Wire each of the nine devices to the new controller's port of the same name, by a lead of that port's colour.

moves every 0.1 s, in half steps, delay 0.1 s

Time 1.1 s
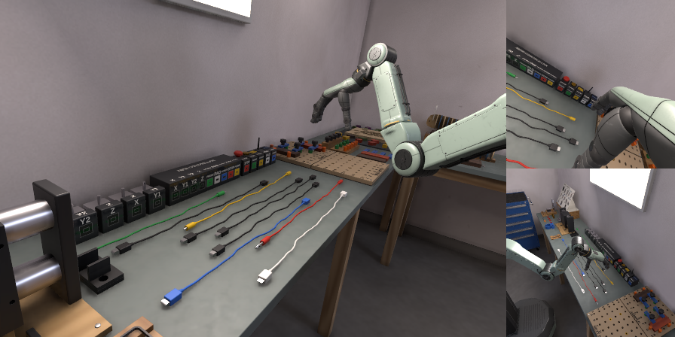C519 R573542522500600500428500569115t519487648i527625649m505626650r484626645e618551454

hold
R512498493502500503500
R530496484507500508500
R550494474512500512500
R564492466514500515500
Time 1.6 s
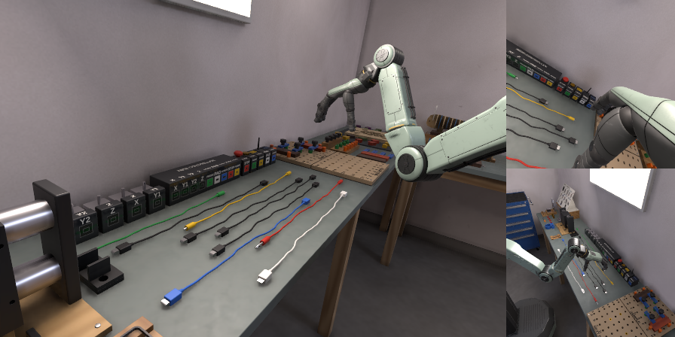C519 R577542519496600504428494569115t519487648i527625649m505626650r484626645e621554452

R562494467513500513500
R547496474509500511500
R527498483504500507500
hold
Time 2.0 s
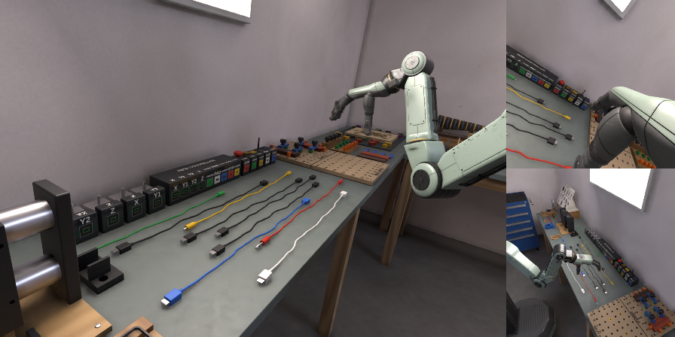C519 R588540513486598513429481568115t519487648i527625649m505626650r484626645e631562446

hold
R501500502
B501500504
R500500500 B502500513
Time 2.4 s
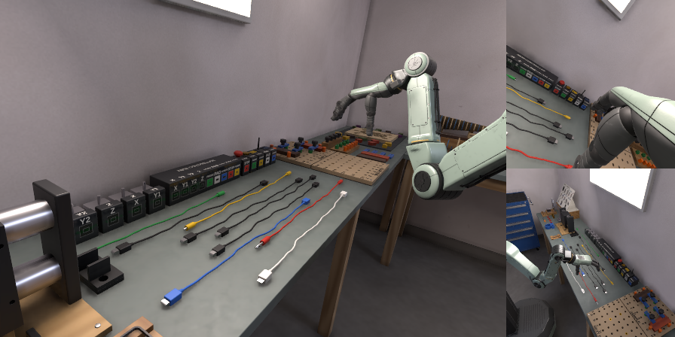C519 R589540513486598513429481568115t519487648i527625649m505626650r484626645e632563445

B503500526
B505500538
R496500498 B507500547
B508500553
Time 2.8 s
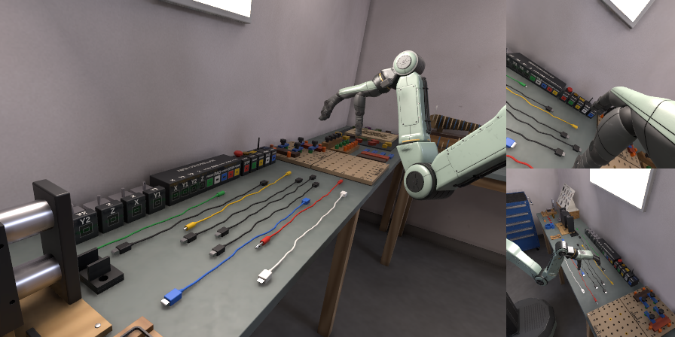C519 R575540507485598512423481561115t519487648i527625649m505626650r484626645e626563444

B508500557
R499500498 B508500558
B508500555
B507500549
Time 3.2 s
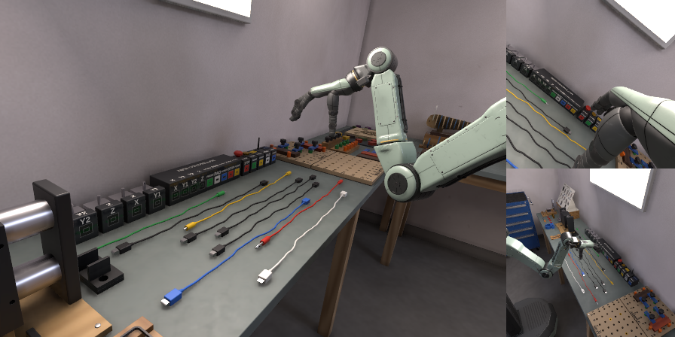C519 R548540492483598509414481547115t519487648i527625649m505626650r484626645e610563439

B506500540
B505500529
R504498502 B503500517
hold
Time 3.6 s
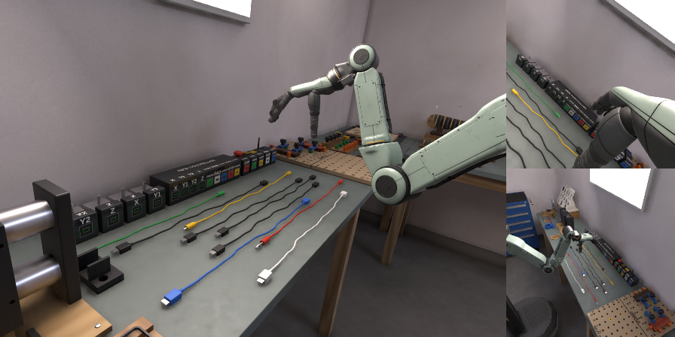C519 R533540480483598507409481537115t519487648i527625649m505626650r484626645e599563433

B501500503
B502500508
B503500515
B504500521
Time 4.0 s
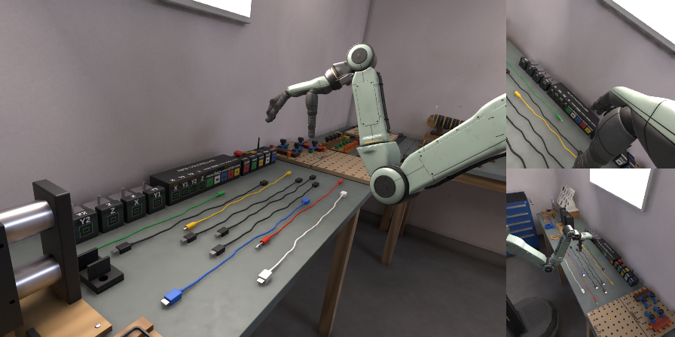C519 R531540478482598507408481535115t519487648i527625649m505626650r484626645e597563432

B505500526
B507500531
B508500536
B508500540
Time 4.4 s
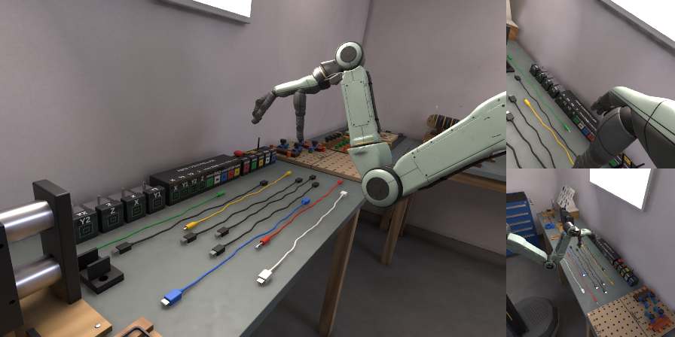C519 R520540468482598505406481527115t519487648i527625649m505626650r484626645e590563428

B509500545
R501500497 B510501549
R499500498 B511501553
B512501555
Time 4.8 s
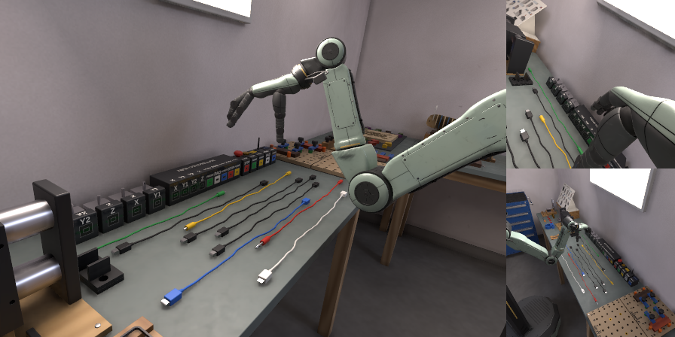C519 R503540448481598502403481513115t519487648i527625649m505626650r484626645e579563420

R499500498 B513501558
B513501562
B514501564
B514501565
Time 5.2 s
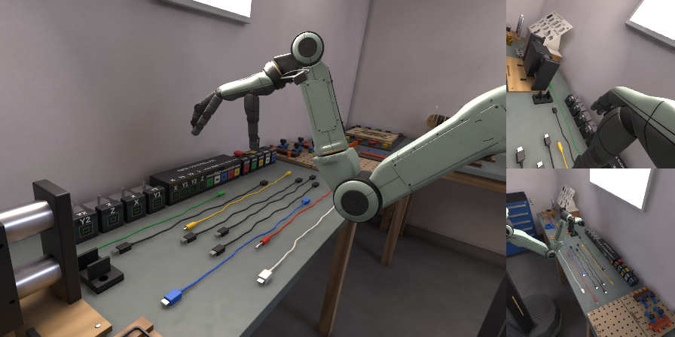C519 R486540420481598499402481495115t519487648i527625649m505626650r484626645e566563407

R499500498500498500500 B514501566
B514501568
B515501568
B515501568
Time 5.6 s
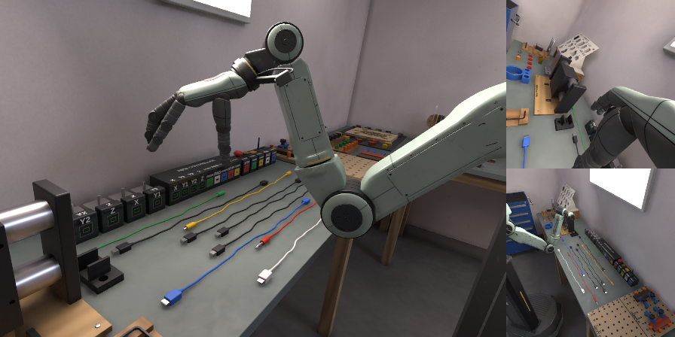C519 R473540385482598495405481474115t519487648i527625649m505626650r484626645e555563390

B514501568
B514501568
B514501566
B514501565
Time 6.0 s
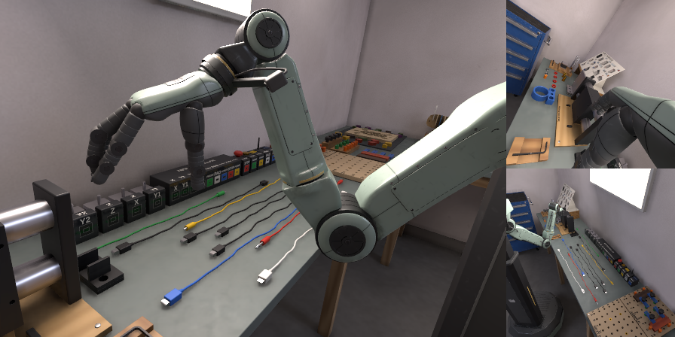C519 R468540349483598491413481454115t519487648i527625649m505626650r484626645e547563370

B513501563
B513501560
R501498502 B512501557
B511501554
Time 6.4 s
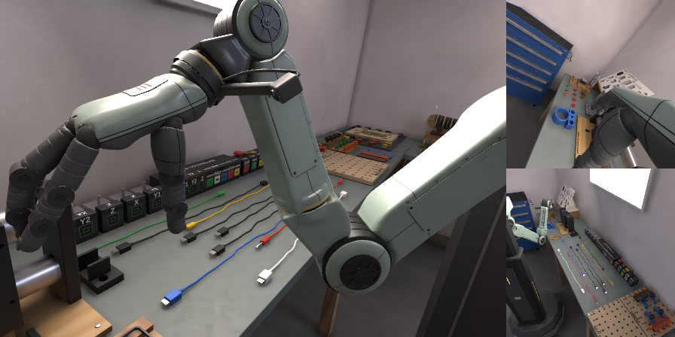C519 R470540315485598488423481439115t519487648i527625649m505626650r484626645e543563350

B511501550
B510501546
B509501542
B508501538
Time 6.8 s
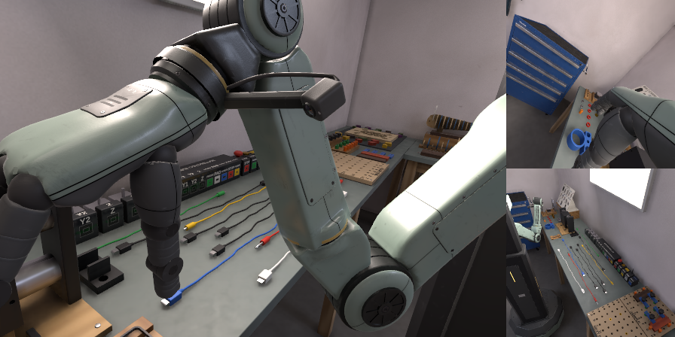C519 R476540288487598486434481428115t519487648i527625649m505626650r484626645e543563334

B507501533
R499500503 B506501528
B505501523
B503501518
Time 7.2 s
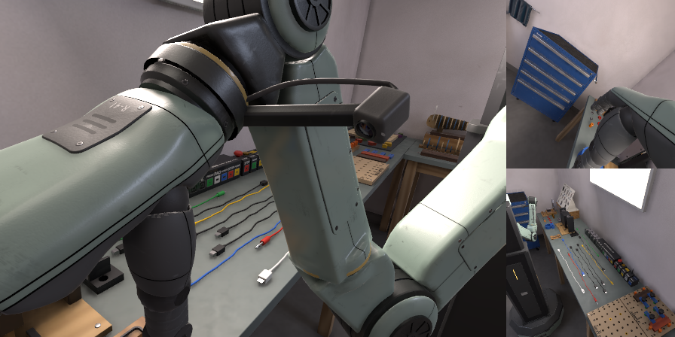C519 R482540272489598485441481421115t519487648i527625649m505626650r484626645e544563324

R499500503500502500500 B502501512
B501501507
hold
hold
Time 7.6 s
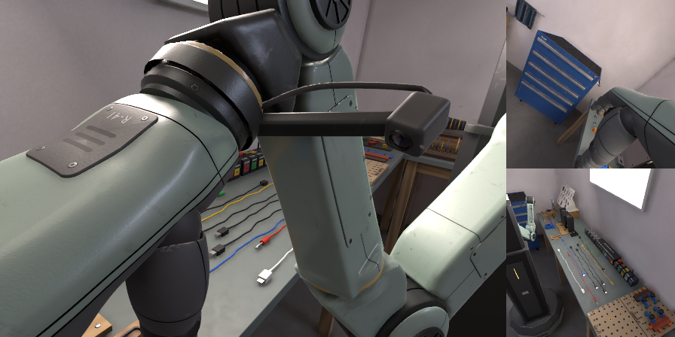C519 R485540268489598485443481420115t519487648i527625649m505626650r484626645e545563320

B500500500
R500506500e500508500
R500522500e500522500
R500538500e500536500
R500548500e503546501
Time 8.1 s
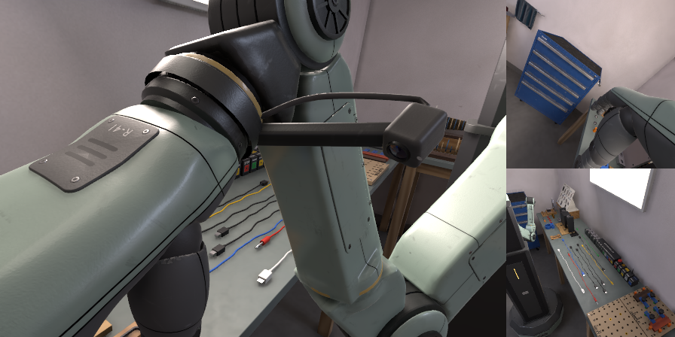C519 R485543268489598485443481420115t519487648i527625649m505626650r484626645e546565320

R500552500e505548501
R500546500e504544502
R500540500e500540500
R500534500e496538498
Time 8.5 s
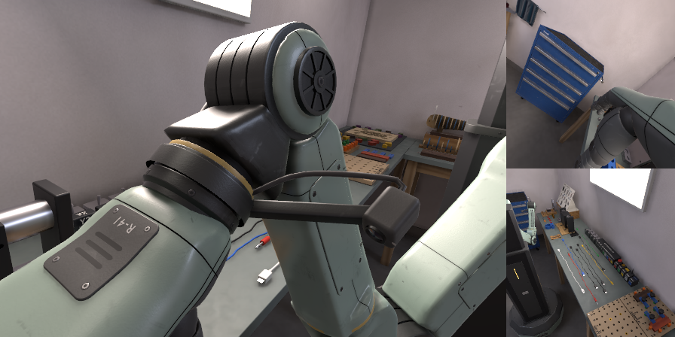C519 R485554268489598485443481420115t519487648i527625649m505626650r484626645e547576321

R500522500e491528496
hold
hold
hold
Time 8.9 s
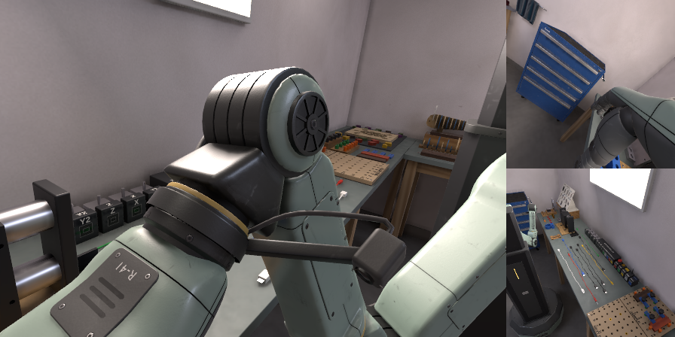C519 R484559268489598485443481420115t519487648i527625649m505626650r484626645e545582320

hold
hold
Rm500499500
Ri498500500m500486501r500492501
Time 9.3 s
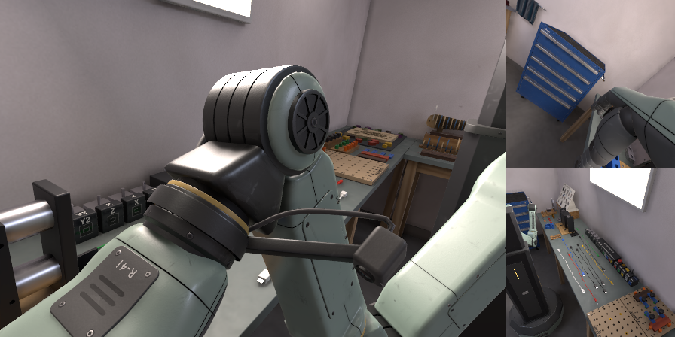C519 R484559268489598485443481420115t519487648i527625649m505626650r484626645e545581320

Ri495500500m500449485r500462497
Ri494500499m502433456r502429468
Ri495500499m503451448r502439444
Rm502481463r504470443
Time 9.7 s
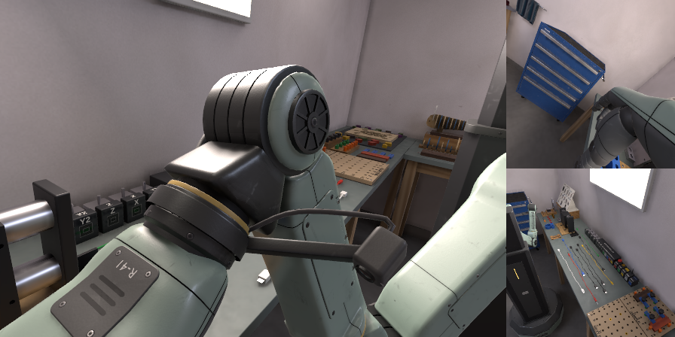C519 R485559268489598485443481420087t519487648i522625649m506561618r483563626e545581320

Rr501494468
Rm500499493
Rm500500495r500499497
R501500502t500501500i500494502
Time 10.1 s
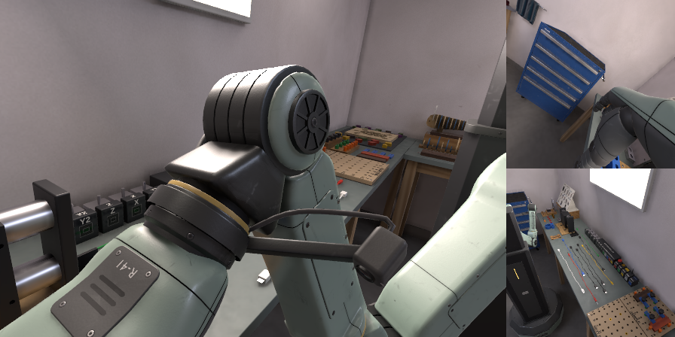C519 R485559268489598485443481420082t520487647i520625648m508552592r486548581e545581320

R499504522497506499500t500504501i500489502
R499510548493512497500t500507501i500487501
R496516575490520495500t500509501i500488500
R496520594487524494500t500510500i500490500
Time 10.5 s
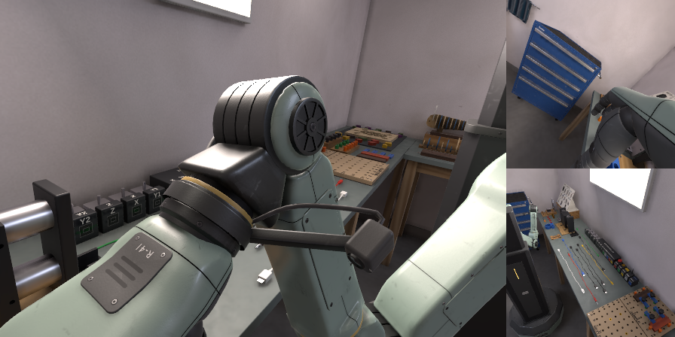C519 R484560275489598482438479425070t520493649i520611650m508553590r486548580e547583323

R496522601487526494500t499510500i499490500
R497524603489526493500t500510500i500490500
R495524604489528493500t500511500i500489500
R495522604487528494500t500511500i500489500
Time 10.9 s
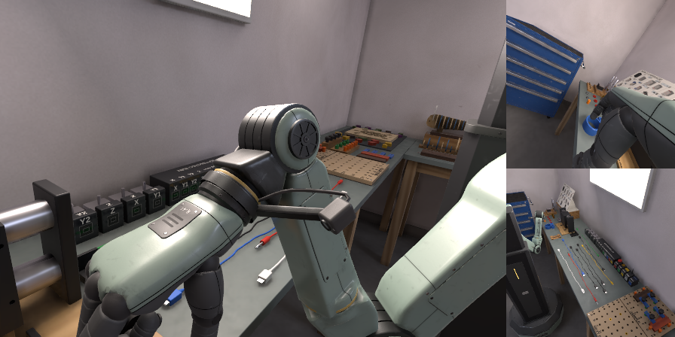C519 R484565297489596474423476441050t520506649i520598650m508553590r486548580e553590337

R497520603487526494500t500511500i500489500
R497518603489526493500t500510500i500495500
R495518604489528493500t500510500i500495500
R495516604487528494500t500510500i500496500
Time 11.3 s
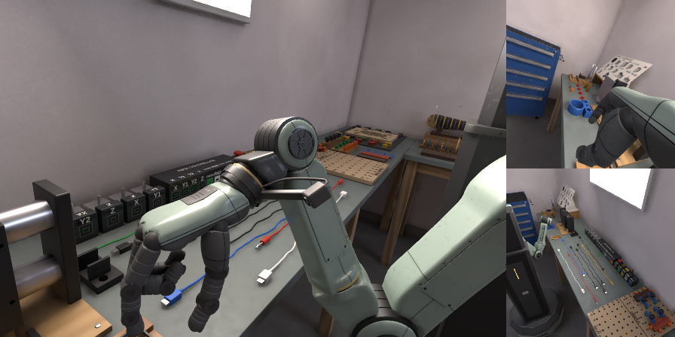C519 R483569320488593466411474462031t520520649i520587650m508552590r486548580e561595349

R495514604487528494500t500505499i500492499m500500499r500500499
R497514603489528493500t500499500i500499500m501500500
R497514603489526493500t500501500i499500500m500500501
R497514603487526494500t500504500i500497500m500500501
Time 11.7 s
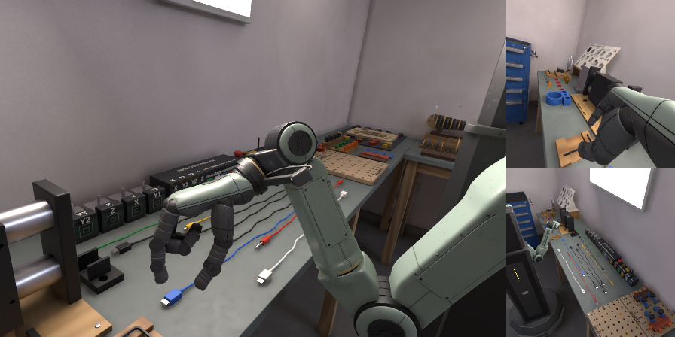C519 R482572343484590459404476484023t519525649i520583650m508552589r486548579e568597357

R496512605487528494500t502520496i503480495m500500497r500501498
R498514604489528493500t500501500i500501500m500501500r500500501
R497514603489528493500t500496501m500500501r500500501
R496514601489528493500t499492502i498511502
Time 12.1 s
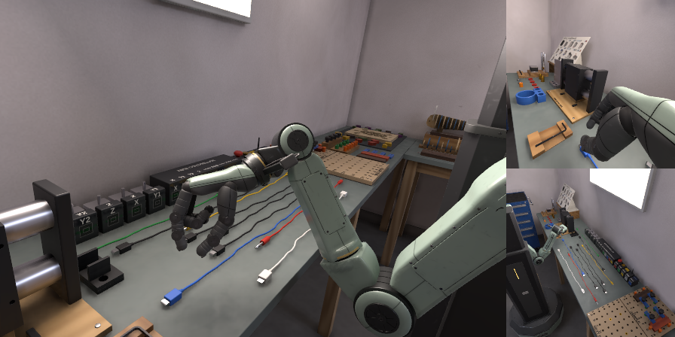C519 R481575366480586453402481507011t520534648i521576649m508553589r486548579e572597365

R498518600490528495500
R498522597490526495500
R498526593490524495500
R496530589490524495500
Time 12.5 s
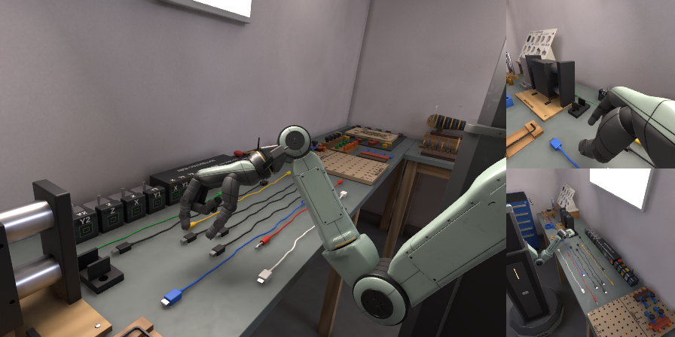C519 R480579388474582450405487528019t519529649i520583650m508552590r486548580e574596371

R496534586490524495500
R498534585490524495500
R498534585490524495500
R498534585490524495500
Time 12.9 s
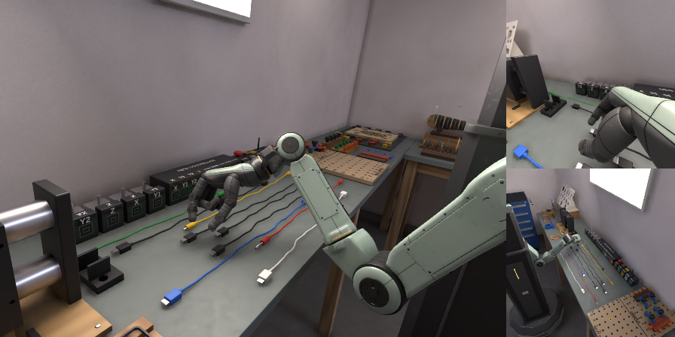C519 R480586408468579447411494546019t519529649i520583650m508552590r486548580e576595377

R497530572492522495500
R498524555495516496500
R500514531499510498500
R500504512500504500500
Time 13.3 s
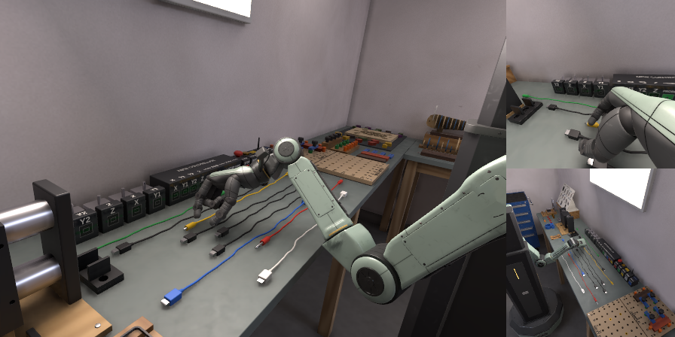C519 R479592423463577447418500557019t519529649i520583650m508552590r486548580e576594381

hold
hold
hold
hold
R484508482
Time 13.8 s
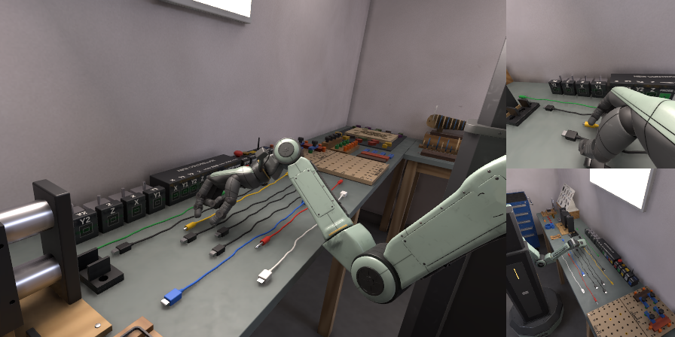C519 R479593423463577448419500558019t519529649i520583650m508552590r486548580e576594381

R470518462
R468524459500502500500
R472526466
R483528480
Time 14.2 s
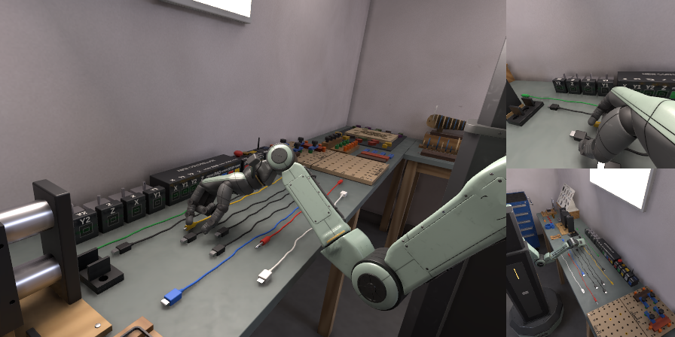C519 R474596417463577448419500559019t519529649i520583650m508552590r486548580e575595378

R494528494
R500518500
hold
hold
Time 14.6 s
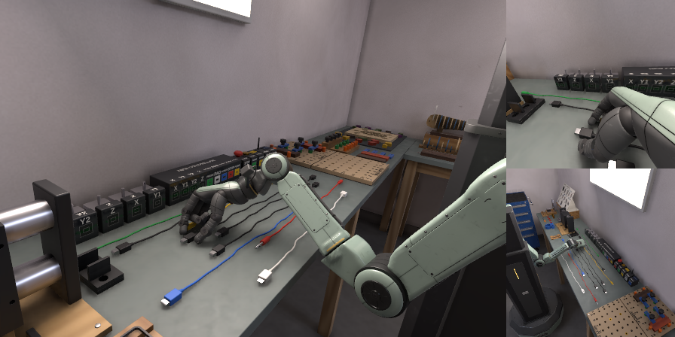C519 R472600414462576448419500559019t521529649i520583650m508552590r486548580e576596375

Rt498505500i500497500
Rt498506500i500496501
Ri500496500
Rt498506500i500494500
